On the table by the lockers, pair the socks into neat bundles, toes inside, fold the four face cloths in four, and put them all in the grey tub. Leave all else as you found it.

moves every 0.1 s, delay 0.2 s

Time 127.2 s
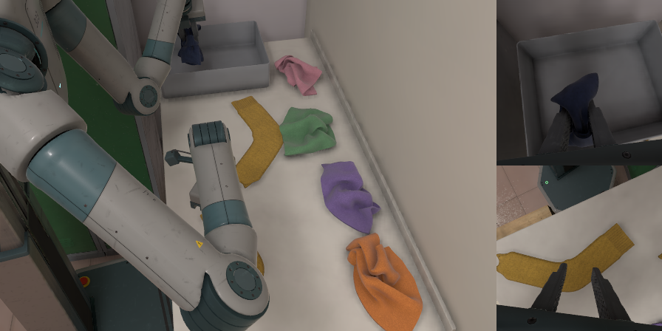C547 R478725414500600500539500592044e487652330 L451719596504592538599492509027e422699502

hold
L498508502495498500500
L497519503490497500500
L496534504485496501500
L495546504481496501500
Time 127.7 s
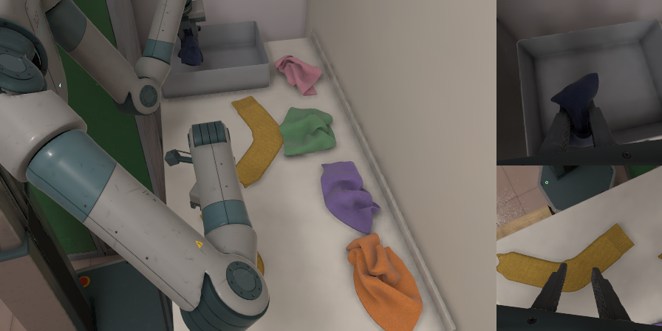C547 R478725414500600500539500592044e487652330 L450721596504593536599492510027e422699502

L494553504480497501500
L494555502481498500500
L495552500484499500500
L495546498487500500500
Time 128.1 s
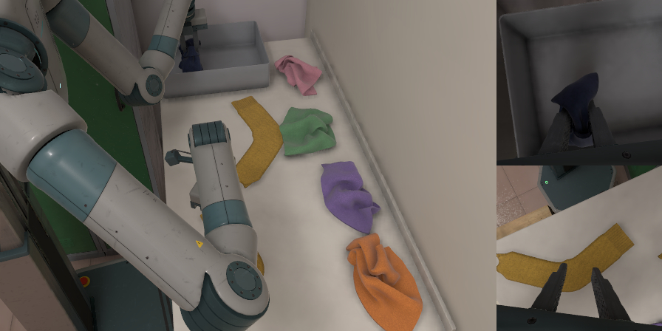C547 R478725414500600500539500592044e487652330 L449736598501599516599497515027e424697510

L496537498491500500500
L497527499494500500500
L498516499
hold
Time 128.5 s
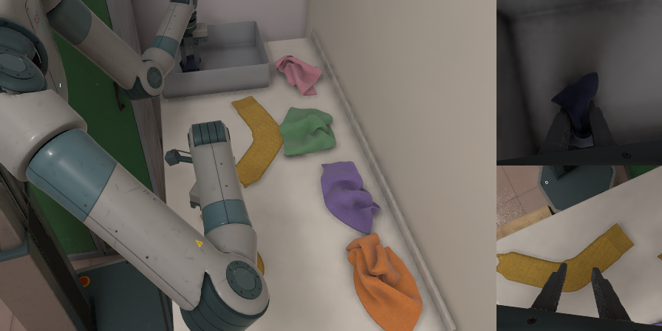C547 R478725415500600500539500592044e487652330 L448751598500600502599500516027e423697516

hold
hold
hold
hold
L499500500500500500528
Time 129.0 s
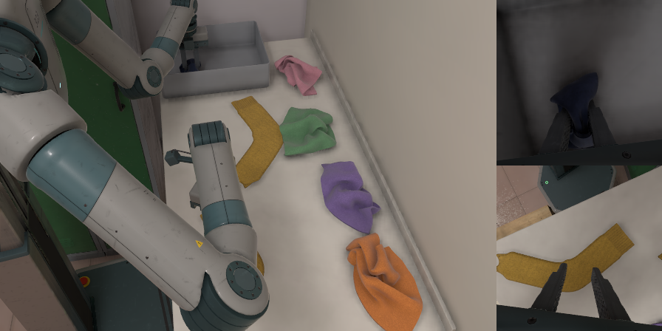C547 R478725414500600500539500592044e487652330 L448754598500600500599500516027e422697517

hold
hold
hold
L499499500500500500529
hold
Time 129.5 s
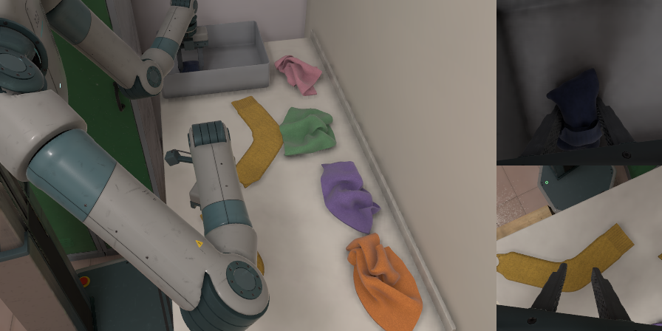C547 R478725414500600500539500592044e487652330 L448754598500600500599500516055e422697517

hold
hold
L499499500500500500528
hold
